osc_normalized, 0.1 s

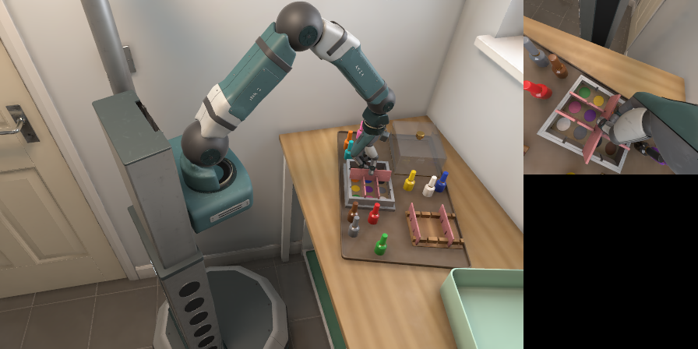R 544 -131 76, 35 -46 -82, -53 62 -58, 0, tips 37 54 117, 21 48 121, 5 41 64. Base. Camera -179 -677 908, 36 61 -71, 85 -52 -2

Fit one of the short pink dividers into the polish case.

[-0.006, -0.009, -0.004, 0.000, 0.000, -0.010, 1.00, 0.000, 0.000, 0.000, 0.000, 0.000, 0.000, 0.000, 0.000, 0.000, 0.000, 0.000, 0.000]
